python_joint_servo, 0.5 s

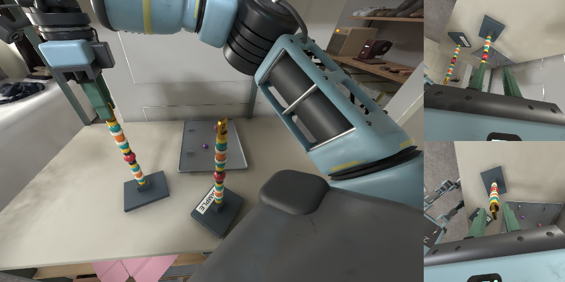R joints 146 18 -91 72 -67 104 -10, 539 -91 312, 0 0 -100, 92 -39 0, 33. L joints 124 30 -68 68 120 -89 130, 592 107 294, -6 -67 -74, 100 -9 -1, 34. Torso joints 391. Base. Head -43 40. Camera 182 -58 464, 56 -52 -65, -68 -73 0
right.servo_j([2.541, 0.307, -1.596, 1.262, -1.163, 1.819, -0.174])
right.gripper.move(0.033)
left.servo_j([2.157, 0.530, -1.192, 1.194, 2.096, -1.547, 2.273])
left.gripper.move(0.034)
torso.move(0.391)
base.move(0.000, 0.000, 0.000)
head.move(-0.747, 0.704)

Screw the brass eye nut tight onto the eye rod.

right.servo_j([2.541, 0.307, -1.596, 1.262, -1.163, 1.819, -0.171])
right.gripper.move(0.000)
head.move(-0.744, 0.704)
